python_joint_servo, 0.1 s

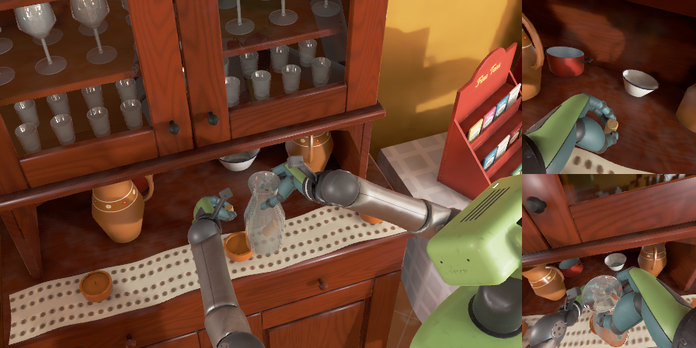R joints 50 17 -44 110 10 -90 105, 624 -28 223, 46 56 -69, 76 -64 -1, 46, tips 14 15 125, 21 74 126, 5 78 126, -13 75 122, -27 69 110. L joints 58 7 -49 42 65 -33 35, 777 -20 43, 7 -73 -68, -100 -10 0, 17, tips 15 -31 124, 24 -63 126, 6 -64 125, -10 -41 57, -22 -41 52. Camera -146 556 1249, 57 -42 -71, -62 -78 -4
right.servo_j([0.868, 0.300, -0.765, 1.915, 0.176, -1.579, 1.836])
right.gripper.move(0.046)
right.move_thumb(0.014, 0.015, 0.125)
right.move_index(0.021, 0.074, 0.126)
right.move_middle(0.005, 0.078, 0.126)
right.move_ring(-0.013, 0.075, 0.122)
right.move_little(-0.027, 0.069, 0.110)
left.servo_j([1.017, 0.115, -0.861, 0.740, 1.130, -0.577, 0.614])
left.gripper.move(0.017)
left.move_thumb(0.015, -0.031, 0.124)
left.move_index(0.024, -0.063, 0.126)
left.move_middle(0.006, -0.064, 0.125)
left.move_ring(-0.010, -0.041, 0.057)
left.move_little(-0.022, -0.041, 0.052)

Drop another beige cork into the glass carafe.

right.servo_j([0.869, 0.300, -0.765, 1.917, 0.177, -1.581, 1.836])
right.gripper.move(0.031)
right.move_thumb(0.017, 0.061, 0.108)
right.move_index(0.020, 0.048, 0.118)
right.move_middle(0.004, 0.059, 0.121)
right.move_ring(-0.012, 0.070, 0.121)
left.servo_j([1.011, 0.198, -0.870, 0.923, 1.033, -0.659, 0.781])
left.gripper.move(0.003)
left.move_thumb(0.016, -0.042, 0.121)
left.move_index(0.023, -0.057, 0.123)
left.move_middle(0.006, -0.059, 0.122)
left.move_little(-0.022, -0.042, 0.051)
